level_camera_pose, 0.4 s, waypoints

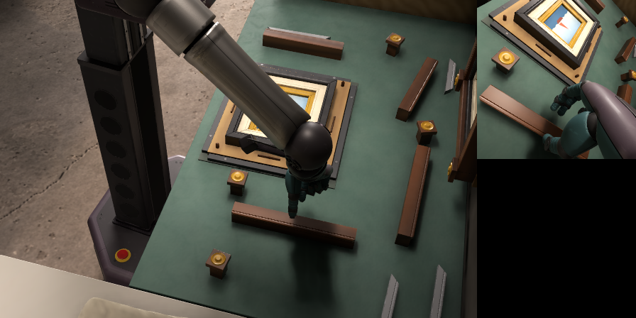R 112 964 730, -7 97 -24, 26 25 93, 38, tips 15 21 124, 23 75 125, 6 74 125, -10 40 66, -21 39 59. Base. Camera 1043, 0 75 66, 100 0 0
R528741432493597476526525593038t500500500i500500500m500500500r500500500l500500500 B500500500

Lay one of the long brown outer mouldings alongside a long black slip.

R527745430499600498527502596040t500499500i501500500m500501501r500500501l500500501
